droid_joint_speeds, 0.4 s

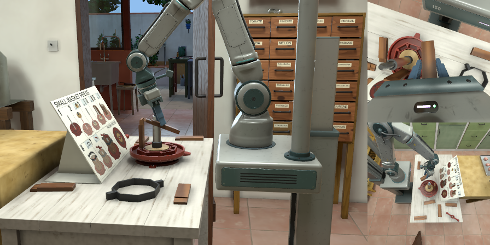R joints -2 14 -1 126 -9 59 -16, 372 -27 173, -31 -15 -94, -39 92 -1, 37. Torso joints 517. Base. Camera 139 1315 456, 11 -97 -21, -99 -11 0

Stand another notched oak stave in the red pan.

[0.35, -0.50, -0.15, 0.26, 0.10, -0.34, -1.07, 0.76, 0.000, 0.000, 0.000, 0.000]
